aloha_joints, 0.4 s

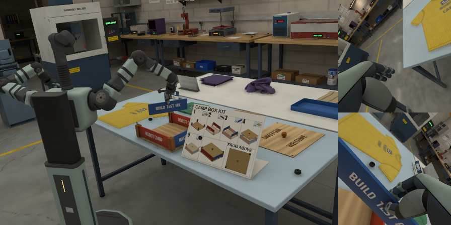R joints 145 29 -44 93 -52 -25 -49, 471 -438 981, 3 5 -100, 86 50 5, 1, tips 13 30 104, 20 44 105, 6 44 105, -8 36 47. L joints 166 76 44 123 81 -2 -44, 423 365 1061, -1 0 -100, -100 -5 1, 81, tips 13 10 103, 18 -89 104, 3 -89 105, -11 -90 102. Torso joints 707. Base. Camera -1350 -1048 1613, 89 30 -34, 28 -95 -10
[2.897, 1.330, 0.770, 2.145, 1.405, -0.037, -0.776, 1.00, 0.013, 0.010, 0.103, 0.018, -0.089, 0.104, 0.003, -0.089, 0.105, -0.011, -0.090, 0.102, 2.536, 0.507, -0.769, 1.624, -0.914, -0.434, -0.857, 0.02, 0.013, 0.030, 0.104, 0.020, 0.044, 0.105, 0.006, 0.044, 0.105, -0.008, 0.036, 0.047, 0.707, 0.000, 0.000, 0.000]

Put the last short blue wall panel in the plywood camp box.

[2.898, 1.331, 0.770, 2.145, 1.405, -0.036, -0.777, 1.00, 0.013, 0.010, 0.103, 0.018, -0.089, 0.104, 0.003, -0.089, 0.105, -0.011, -0.090, 0.102, 2.537, 0.464, -0.761, 1.693, -0.996, -0.495, -0.992, 0.00, 0.015, 0.043, 0.100, 0.018, 0.038, 0.103, 0.005, 0.038, 0.102, -0.008, 0.036, 0.047, 0.707, 0.000, 0.000, 0.000]
